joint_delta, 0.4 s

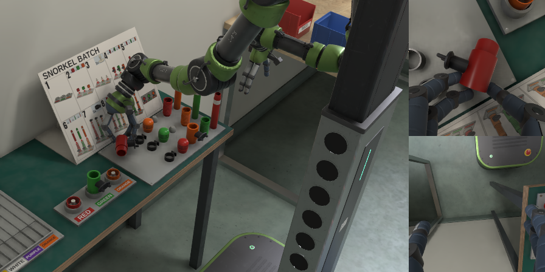R joints -7 -19 112 -40 -97 -87, 334 -260 887, 0 0 -100, 0 100 0, 126, tips 0 -75 146, 12 74 147, -12 74 147. L joints -14 20 51 -49 -78 -101, 524 223 800, -24 24 -94, 53 84 8, 22, tips 0 20 144, 12 -27 147, -12 -11 143. Torso joints 755. Base. Camera -468 1309 1984, 42 -67 -62, -80 -60 10

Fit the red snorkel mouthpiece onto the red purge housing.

Ri500500500m500500500 L482423676493423559484t500490496i500517495m500501500 B500500500
